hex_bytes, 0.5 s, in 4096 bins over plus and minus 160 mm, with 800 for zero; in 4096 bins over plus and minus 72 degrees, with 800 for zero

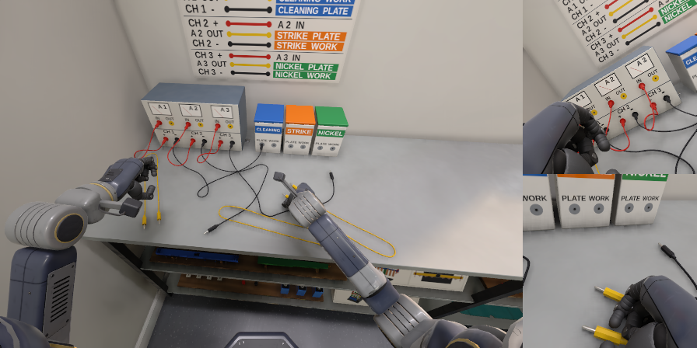R 98 585 444, -37 87 32, 66 0 75, 7, tips 18 31 106, 18 62 107, 6 43 74, -10 40 66, -21 39 60. L -276 402 361, 14 87 48, 1 48 -88, 11, tips 17 -29 106, 18 -65 108, 6 -43 74, -10 -40 66, -22 -39 59. Base. Head 0 46. Camera 581, 0 72 70, 100 0 0

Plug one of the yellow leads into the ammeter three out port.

800800800800800800FFF7FA8288028027B9807800800800800800800800800800800800800800800800E39800800800800800800800800800800800800800800800800800800800800
